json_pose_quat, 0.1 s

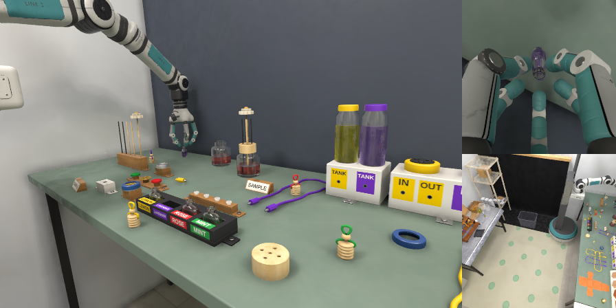R 756 175 62, 0 0 -100, 33 94 0, 36, tips 0 -25 147, 25 -8 147, 16 22 147, -15 21 147, -25 -8 147. Base. Camera 50 -743 249, 72 66 -21, 66 -75 -5
{"arm": {"position": [0.756, 0.175, 0.062], "rotation": [0.001, -0.169, -0.986, 0.002], "gripper": 0.036, "thumb": [0.000, -0.025, 0.147], "index": [0.025, -0.008, 0.147], "middle": [0.016, 0.022, 0.147], "ring": [-0.015, 0.021, 0.147], "little": [-0.025, -0.008, 0.147]}, "base": [0.000, 0.000, 0.000]}

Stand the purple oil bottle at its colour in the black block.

{"arm": {"position": [0.757, 0.175, 0.050], "rotation": [0.000, -0.169, -0.986, 0.001], "gripper": 0.025, "thumb": [0.000, -0.019, 0.145], "index": [0.017, -0.005, 0.144], "middle": [0.011, 0.015, 0.144], "ring": [-0.010, 0.014, 0.144], "little": [-0.018, -0.006, 0.144]}}
